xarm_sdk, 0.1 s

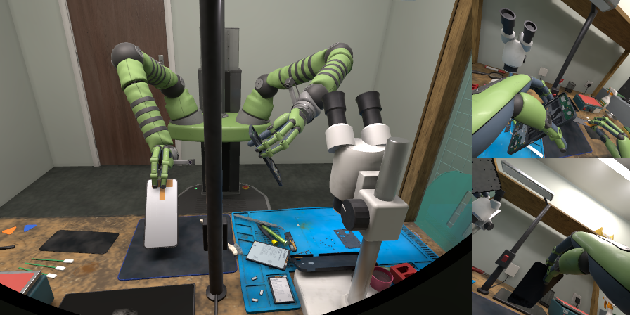R 864 -146 124, 94 6 -33, 33 4 94, 0, tips 15 35 146, 23 48 143, 5 50 142. L 813 90 205, 17 -83 -53, -98 -11 -14, 79, tips 14 5 146, 23 -89 144, 6 -90 144. Camera 1431 -2 440, -92 6 -39, 6 100 1
right.set_servo_cartesian([864.3, -145.7, 123.6, 109.2, 0.8, 93.8])
right.set_gripper_position(0)
right.move_thumb(14.5, 35.4, 146.2)
right.move_index(23.4, 47.7, 143.1)
right.move_middle(5.5, 50.4, 142.4)
left.set_servo_cartesian([813.1, 90.5, 205.3, -165.6, -56.8, -95.5])
left.set_gripper_position(571)
left.move_thumb(14.4, 4.9, 145.6)
left.move_index(23.0, -89.3, 144.0)
left.move_middle(6.0, -89.7, 144.3)

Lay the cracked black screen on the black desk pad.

right.set_servo_cartesian([864.4, -144.0, 122.5, 108.0, -0.1, 92.2])
right.move_thumb(17.0, 56.2, 143.7)
right.move_index(20.2, 34.8, 136.9)
right.move_middle(5.3, 43.3, 138.4)
left.set_servo_cartesian([812.7, 90.5, 205.5, -165.7, -56.8, -95.5])
left.set_gripper_position(464)
left.move_thumb(15.0, -11.6, 148.6)
left.move_index(21.9, -72.0, 142.1)
left.move_middle(5.9, -80.4, 142.0)
